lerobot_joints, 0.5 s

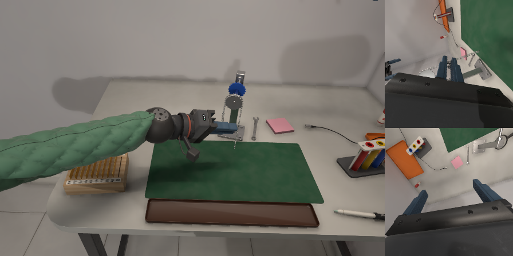R joints 130 5 -122 51 -43 97 -143, 915 27 460, 0 0 -100, 0 100 0, 110. L joints -65 102 58 123 162 -20 -14, 692 278 152, 44 -86 -25, 31 41 -86, 10. Torso joints 502. Camera 132 298 599, 77 12 -63, 18 -98 3
{"right_j1.pos": 130.5, "right_j2.pos": 4.7, "right_j3.pos": -122.5, "right_j4.pos": 50.7, "right_j5.pos": -42.7, "right_j6.pos": 96.9, "right_j7.pos": -142.9, "right_grip.pos": 100, "left_j1.pos": -65.2, "left_j2.pos": 101.9, "left_j3.pos": 57.9, "left_j4.pos": 122.9, "left_j5.pos": 162.1, "left_j6.pos": -19.6, "left_j7.pos": -14.3, "left_grip.pos": 9, "t1.pos": 502.1}

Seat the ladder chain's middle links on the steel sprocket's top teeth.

{"right_j1.pos": 130.4, "right_j2.pos": 4.7, "right_j3.pos": -122.5, "right_j4.pos": 50.6, "right_j5.pos": -42.7, "right_j6.pos": 97.0, "right_j7.pos": -142.9, "right_grip.pos": 100, "left_j1.pos": -65.0, "left_j2.pos": 102.0, "left_j3.pos": 57.9, "left_j4.pos": 122.9, "left_j5.pos": 162.5, "left_j6.pos": -19.8, "left_j7.pos": -14.0, "left_grip.pos": 7, "t1.pos": 502.0}
